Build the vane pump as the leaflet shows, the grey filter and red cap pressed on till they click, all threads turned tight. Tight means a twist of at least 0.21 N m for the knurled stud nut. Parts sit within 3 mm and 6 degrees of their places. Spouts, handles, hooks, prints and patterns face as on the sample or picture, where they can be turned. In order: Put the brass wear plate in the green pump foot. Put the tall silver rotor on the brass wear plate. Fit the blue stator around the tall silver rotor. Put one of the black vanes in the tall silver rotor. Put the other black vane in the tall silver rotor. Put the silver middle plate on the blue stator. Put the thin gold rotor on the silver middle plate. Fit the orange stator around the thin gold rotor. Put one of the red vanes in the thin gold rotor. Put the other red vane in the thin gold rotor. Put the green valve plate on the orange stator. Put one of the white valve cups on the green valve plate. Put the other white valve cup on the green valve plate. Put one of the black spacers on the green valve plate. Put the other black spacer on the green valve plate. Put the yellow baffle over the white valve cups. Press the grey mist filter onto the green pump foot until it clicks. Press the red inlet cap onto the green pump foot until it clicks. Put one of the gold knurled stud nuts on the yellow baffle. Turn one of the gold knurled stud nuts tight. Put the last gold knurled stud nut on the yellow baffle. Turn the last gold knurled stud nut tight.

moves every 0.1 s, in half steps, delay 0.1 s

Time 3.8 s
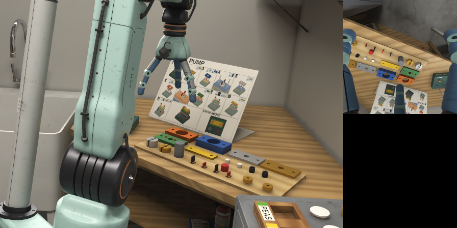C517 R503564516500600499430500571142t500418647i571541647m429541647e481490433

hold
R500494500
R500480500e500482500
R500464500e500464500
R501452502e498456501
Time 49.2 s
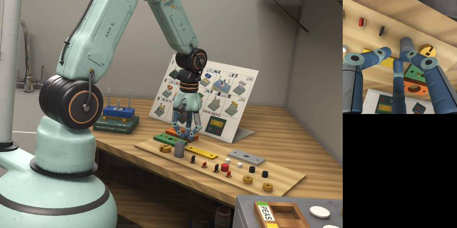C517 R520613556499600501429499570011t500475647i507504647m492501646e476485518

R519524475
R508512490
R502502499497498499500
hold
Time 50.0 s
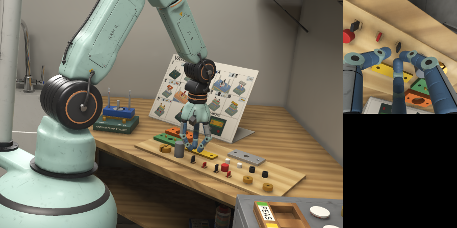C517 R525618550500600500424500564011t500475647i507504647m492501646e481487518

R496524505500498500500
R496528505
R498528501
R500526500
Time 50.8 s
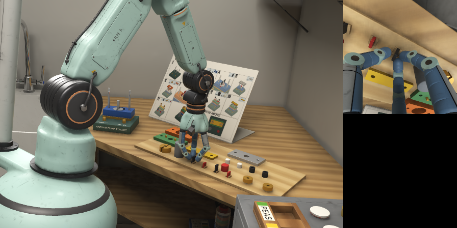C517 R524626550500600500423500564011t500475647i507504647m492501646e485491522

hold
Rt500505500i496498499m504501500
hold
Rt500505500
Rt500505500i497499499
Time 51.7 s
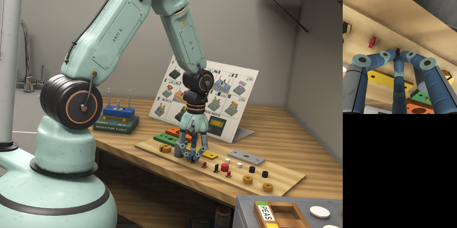C517 R525626550500600500423500564004t500484647i506504648m493502647e485491522

Rt500513493i481489486m519491487
Rt500514493i479488485m521490486
R500496500
R498476501500498500500
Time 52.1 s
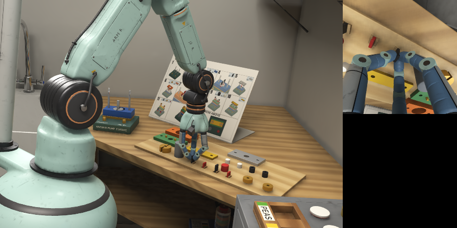C517 R524626550500600500423500564001t500485646i505502647m494501646e485491522

R494454506m520491486
R476436526500496500500
R454428550500490500500
R436434573500486500500
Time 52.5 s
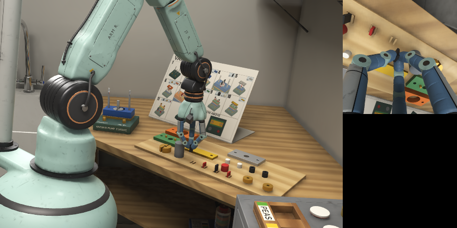C517 R521615554500600500421500562001t500485646i505502647m494501646e479487519

R426450587499484503500
R420464593501484504500
R417472595501484504500
R415478596501482502500
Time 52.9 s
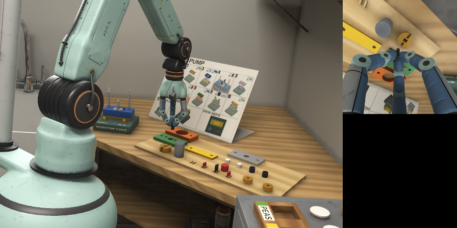C517 R504605572499600500414500552001t500485646i505502647m494501646e469483519

R414484597501482502500
R415490596501482504500
R415492596501482504500
R414496597502482503500
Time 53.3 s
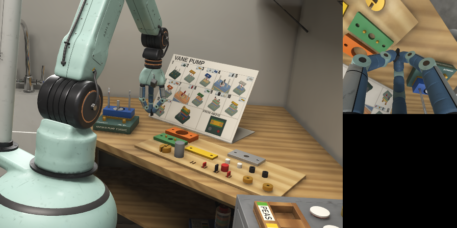C517 R483601595498600499408499538001t500485646i505502647m494501646e463486530

R415498599502482503500
R415502596502484503500
R414506597502484503500
R419512594502482503500
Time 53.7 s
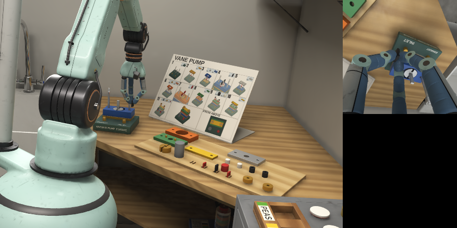C517 R466601614497600499404498528001t500485646i505502647m494501646e459491539

R426518587502484503500
R444524564501488502500
R467524537503492501500
R485514517
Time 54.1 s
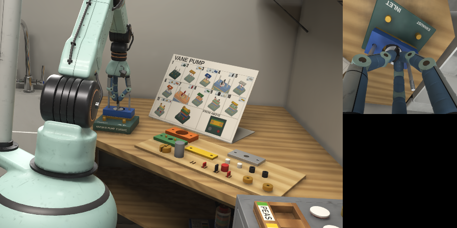C517 R452605630496600499402497517001t500485646i505502647m494501646e453501552

hold
R500500500
hold
R502502499
R506512501
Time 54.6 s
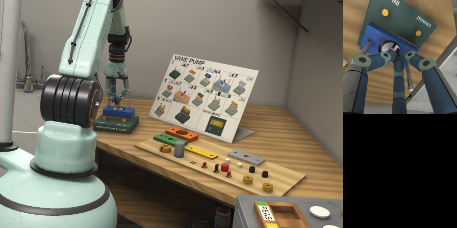C517 R450606631496600500401496516001t500485646i505502647m494501646e453502554

R508520502499502498500
R507522503
R503518501
R503516501
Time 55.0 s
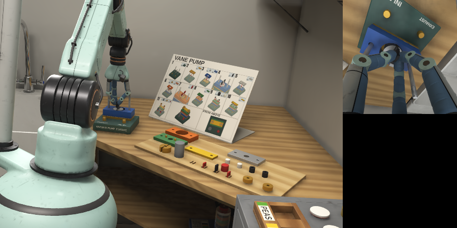C517 R452609631497600500401497517001t500485646i505502647m495501646e453504555

R501514502
hold
hold
hold
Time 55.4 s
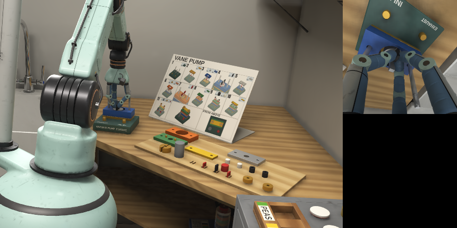C517 R452612631497600500401497517001t500486646i505502647m495501646e453505556

R502506499
R502510499
R501508502
R501504502
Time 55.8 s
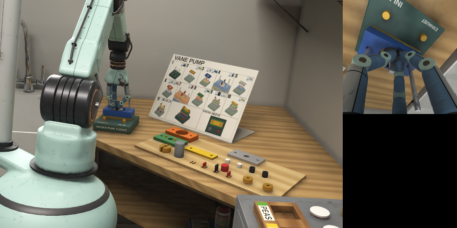C517 R452613631497600500401497517001t500486646i505502647m495501646e453506557

hold
hold
Rt500494499i502502500m498503500
Rt500495498
Rt500495498
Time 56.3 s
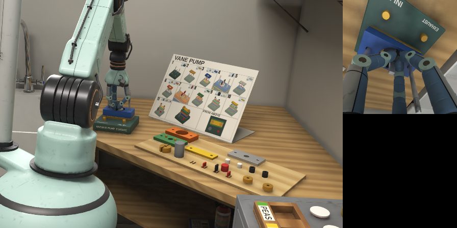C517 R452613631497600500402497517004t500483645i507503647m494502646e453506557

Rt500493500
Rt500496502
Rt500498502m499500501
Rm499499501
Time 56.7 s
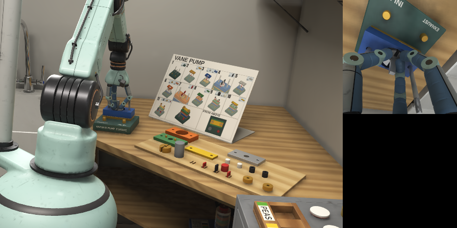C517 R452613631497600500402497517011t500477646i508504647m493505647e453506557

hold
Rt500501500m500498500
Rm501498499
hold
Rm501498498
R500496500
R500476500m501498498
R503456498
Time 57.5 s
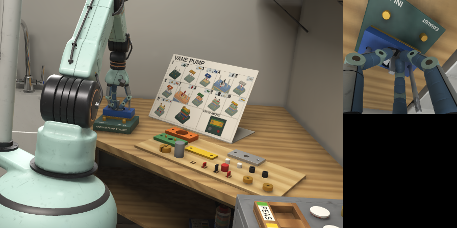C517 R452611631497600500402497517009t500478646i508504647m493504646e453505556

R513450487500502500500m500499499
R527454472500504500500m500499501
R549466447500508500500t500499500m500501501
R568478422499510498500t500498501m500501501
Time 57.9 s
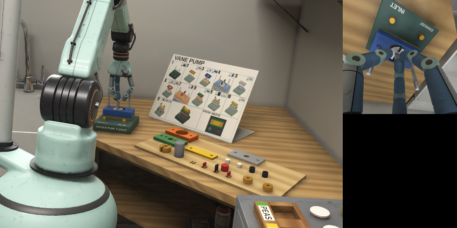C517 R458602625497600500402497520010t500478646i508504647m493503646e456498548

R583488408499512498500
R587496404499514498500
R589500406499514498500t500499500
R587504407499514498500
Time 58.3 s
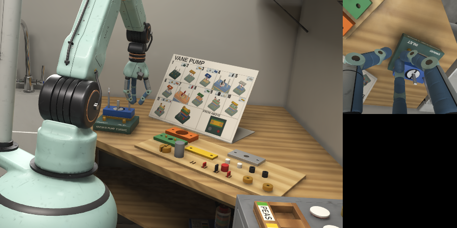C517 R477600605497600501405497530011t500476647i508504647m493503646e462489535

R586506406497514499500
R586508406497514499500
R587510404498514497500
R587512404498512497500
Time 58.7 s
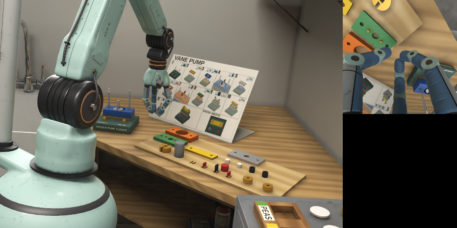C517 R496602585498600501408498540011t500475646i508504647m493503646e466484524

R586514406499512498500
R589516406499514498500
R587520407498514497500
R589522406498514497500
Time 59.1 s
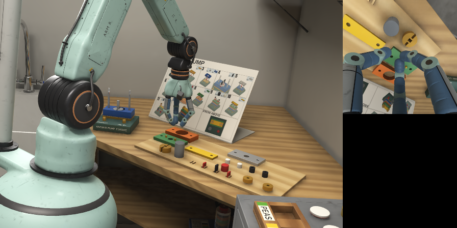C517 R513605567498600501412498548011t500475646i508504647m493503646e470483519

R586524406498514497500
R587526407499514498500
R581530413499512498500
R574534421498510497500
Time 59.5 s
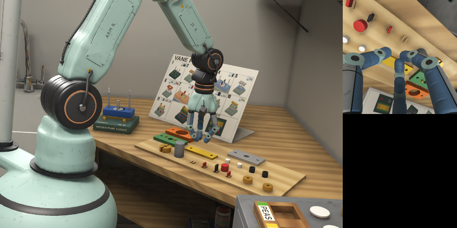C517 R531610547499600501418498557011t500475646i508504647m493503646e479485515

R556536440498508497500
R534532465499506498500
R517520486
hold
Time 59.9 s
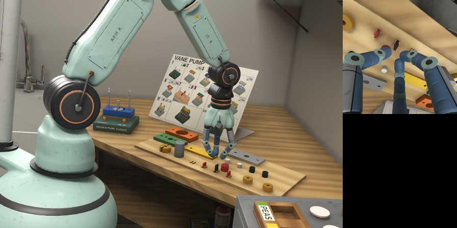C517 R542617536500600501421499561011t500475646i508504647m493503646e489489513

hold
hold
R500512500500502500500
R498526501500504500500
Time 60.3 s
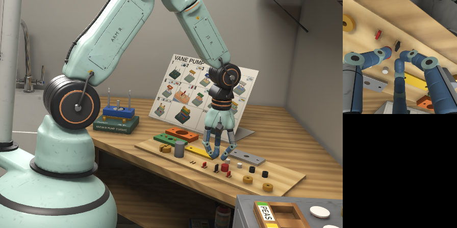C517 R542618536500600501421500561011t500475646i508504647m493503646e489490514

R499530503500504500500
R499528503
R500526500
R500522500
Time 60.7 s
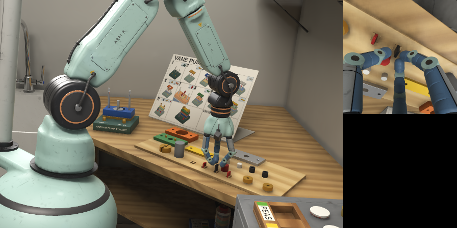C517 R542624537500600500422500563011t500475646i508504647m493503646e492492515

R500512500
hold
hold
Rt500505500i496498499m504499500
hold
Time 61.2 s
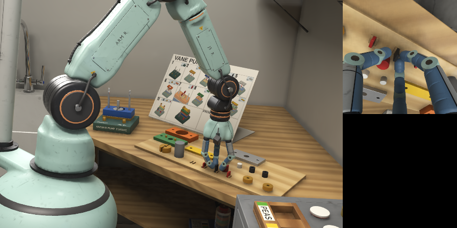C517 R542626537500600500422500563011t500475646i508504647m493503647e494494516

Rt500505500
Rt500505500
Rt500505500
Rt500505500
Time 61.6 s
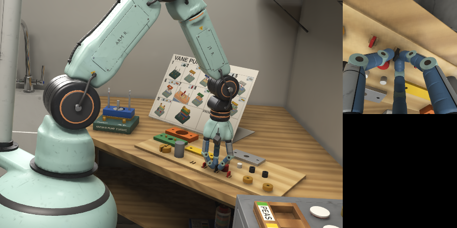C517 R542626537500600500422500563005t500482646i507503648m494503648e494494516

Rt500501500
Rt500505497i490495494m510495494
Rt500510494i483491489m516491489
R500498500t500514493i479489485m521488485
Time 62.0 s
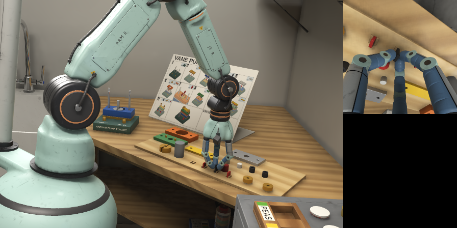C517 R542626537500600500422500563003t500484647i507503648m494503647e494494516

R498480501500502500500
R494458506500506500500
R477442527500520500500m520490486
R460436551500536500500
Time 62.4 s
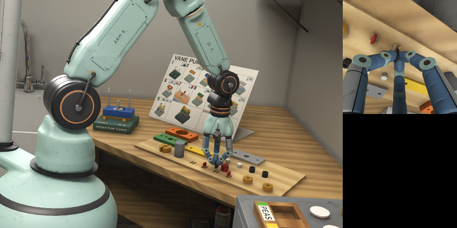C517 R542622537500600501424500564001t500486646i506502647m495501647e491491515

R443438573500550500500
R432446585500560500500
R428454590500566500500
R427460593501568502500
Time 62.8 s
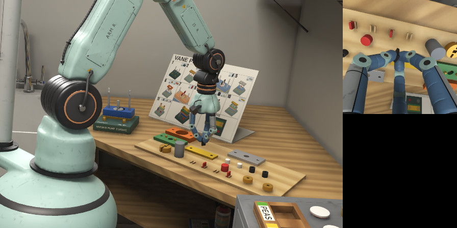C517 R530608551501600500451501587001t500486646i506502647m495502647e478485516

R426464594503568501500
R424466595503570501500
R424468595503570501500
R424470598503570501500
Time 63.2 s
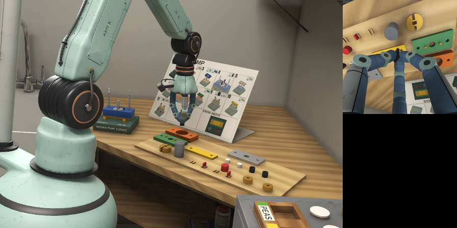C517 R513600571502600499500501600001t500486646i506502647m495502647e469483518

R424474598503570501500
R422476599503570501500
R422478599503570501500
R422478599504570499500
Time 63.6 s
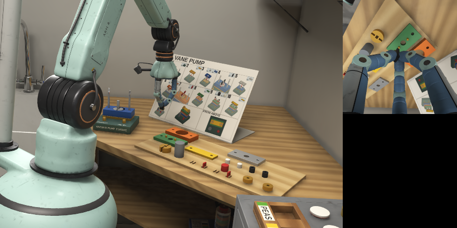C517 R496594591503600498550500587001t500486646i506502647m495502647e465484525

R424480598504570499500
R424482598504572499500
R424486598504570499500
R424488598503570501500
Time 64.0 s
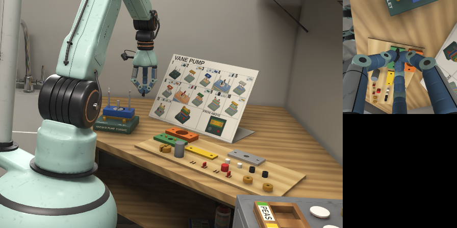C517 R479589612504600498587497549001t500486646i506502647m495502647e461489536

R424492595503570501500
R426498591504568499500
R443514570504552499500
R464532546503534501500
